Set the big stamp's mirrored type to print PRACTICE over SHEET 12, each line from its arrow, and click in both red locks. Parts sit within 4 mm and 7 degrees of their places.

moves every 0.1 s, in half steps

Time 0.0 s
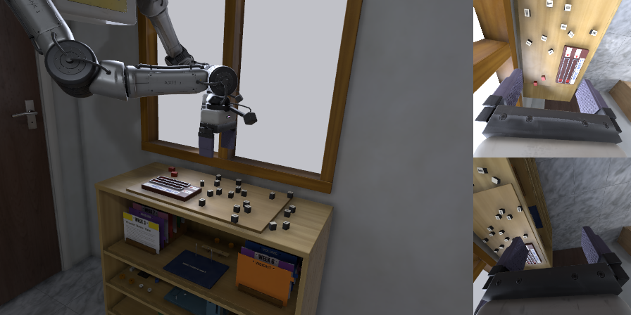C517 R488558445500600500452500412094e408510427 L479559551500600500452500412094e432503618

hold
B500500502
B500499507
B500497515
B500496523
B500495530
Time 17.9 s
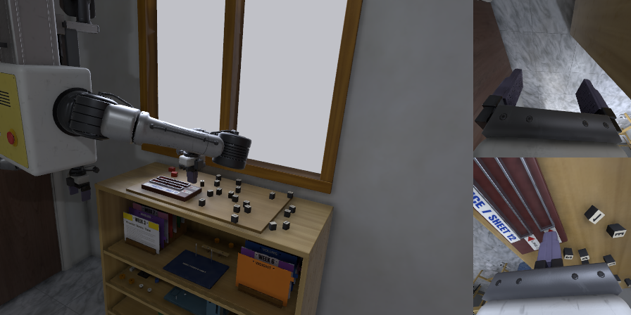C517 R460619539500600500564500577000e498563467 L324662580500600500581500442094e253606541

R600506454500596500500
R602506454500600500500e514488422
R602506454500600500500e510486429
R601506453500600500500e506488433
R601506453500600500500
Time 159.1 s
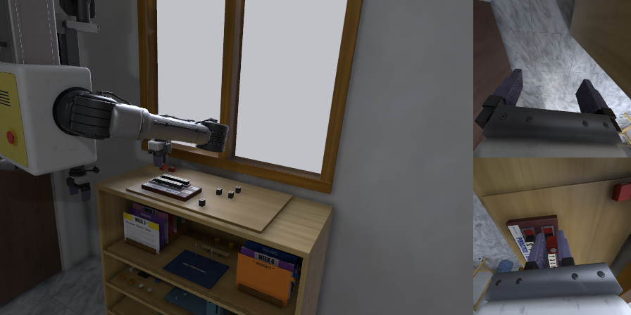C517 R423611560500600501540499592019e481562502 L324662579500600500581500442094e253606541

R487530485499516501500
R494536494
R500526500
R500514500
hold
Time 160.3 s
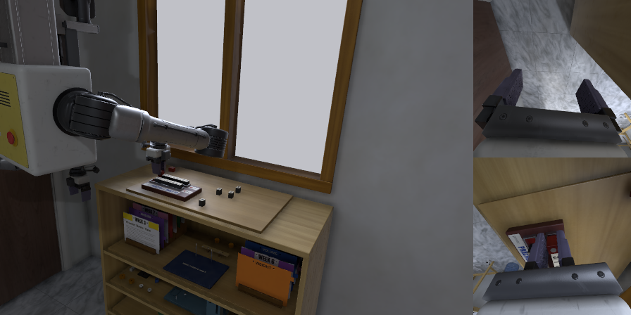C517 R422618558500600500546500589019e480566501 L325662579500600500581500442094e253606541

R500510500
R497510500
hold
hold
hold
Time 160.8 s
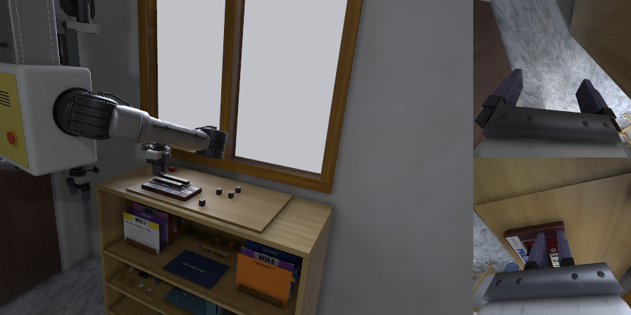C517 R422620558500600500546500589019e480567501 L325662579500600500581500442094e253606541

R500506500
R500510500
R500512500
R500518500
R500522500500500500500
R500524500
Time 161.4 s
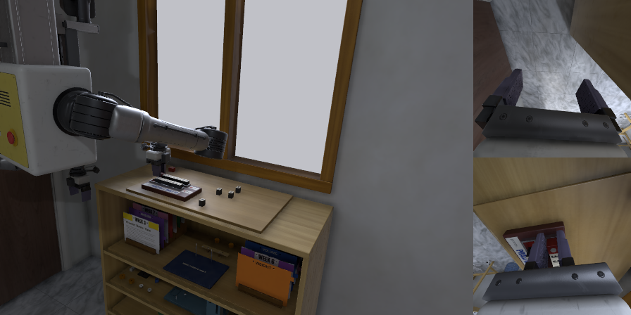C517 R422621558500600500546500589019e480568501 L325662579500600500581500442094e253606541

R500524500
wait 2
R500516500
R500508500
R500502500
R500498500
R500496500
hold
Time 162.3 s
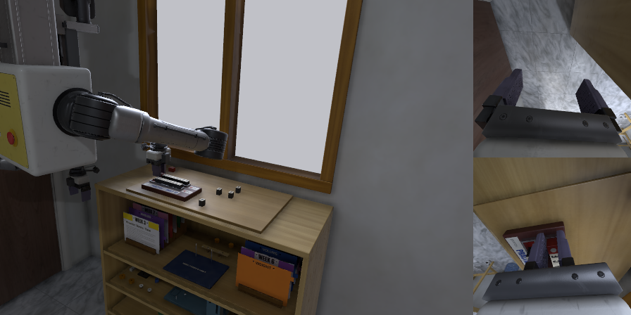C517 R422621558500600500546500589019e480568501 L324662579500600500581500442094e253606541

hold
R500500500
hold
hold
hold
R500500500500500500510
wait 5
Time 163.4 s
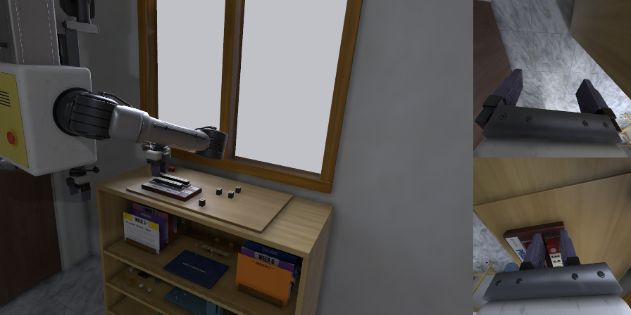C517 R422621558500600500546500589029e480568501 L325662579500600500581500442094e253606541

R500490500
R500468500
R500450506
R503450520
R506468542500496500500
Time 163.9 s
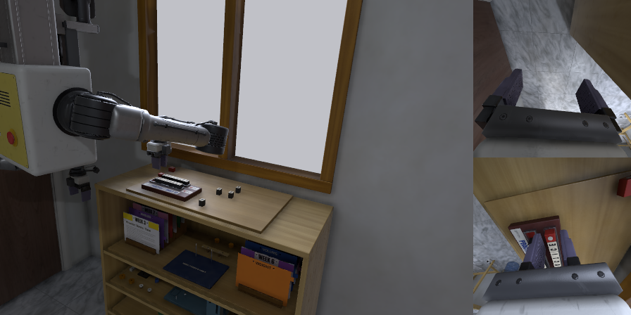C517 R422612560500600500546500589029e480563502 L325662579500600500581500442094e253606541

R511500575500494500500
R515524603500492500500
R516540616500490500500
R518544614500490500500
R516542604501490499500
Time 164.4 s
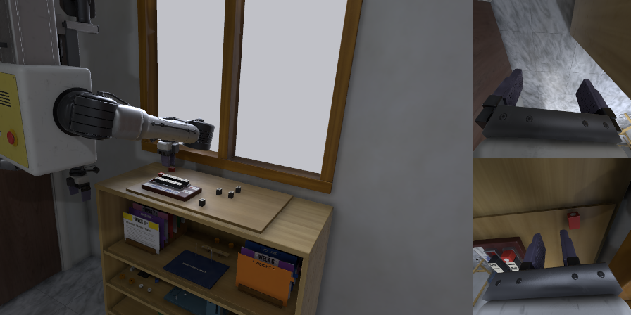C517 R427619587500600499539501592029e468564515 L325662579500600500581500442094e253606541

R513532582
R508520544501496499500
R503512511
R501506499
hold
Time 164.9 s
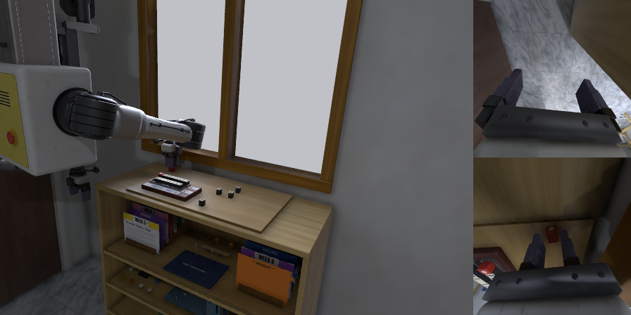C517 R428623595500600500536500593029e459565521 L325662579500600500581500442094e253606541

hold
R501516499
R503532497
R503528497
R500512500501500501471
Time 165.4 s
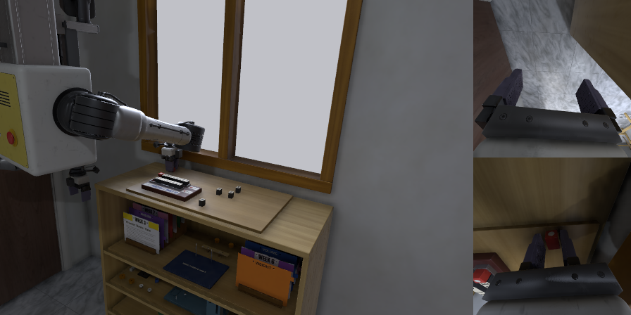C517 R428627595500600500536500593029e459568520 L324662579500600500581500442094e253606541

hold
hold
hold
hold
hold
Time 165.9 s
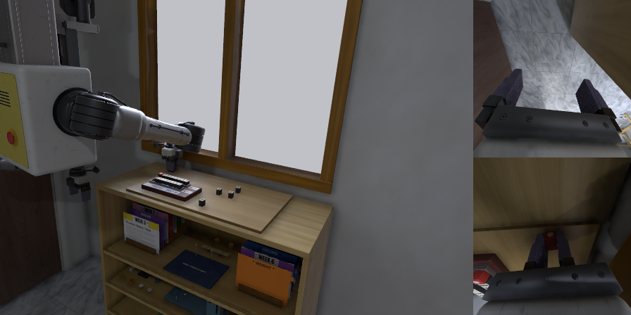C517 R428627595500600500536500593019e459568520 L324662579500600500581500442094e253606541

R503498497500496500500
R514490483500478500500e525486488
R528482463500458500500
R541486448500438500500
R544498443500432500500
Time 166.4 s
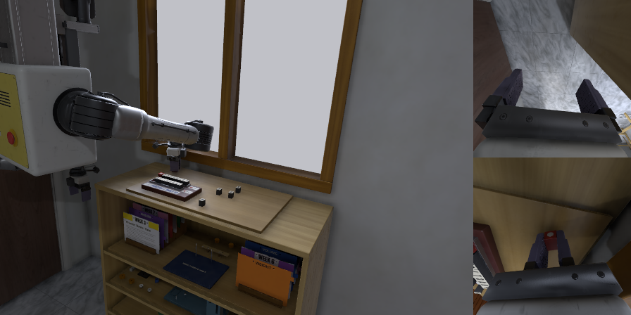C517 R434625588500600501509499600019e467565515 L325662579500600500581500442094e253606541

R532510458500450500500
R514516480499476499500
R503514494499492499500
R500506500500498500500
hold
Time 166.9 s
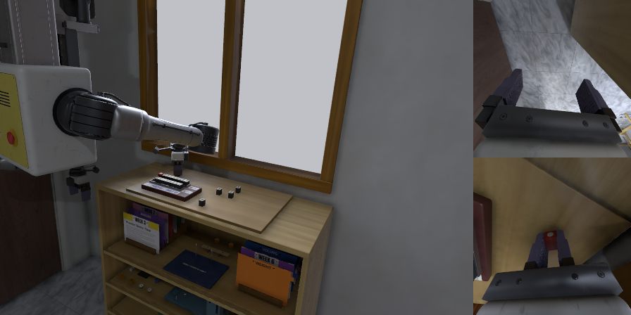C517 R438627583500600500485500599019e472566510 L324662579500600500581500442094e253606541

hold
R500500500500500500510
hold
hold
hold
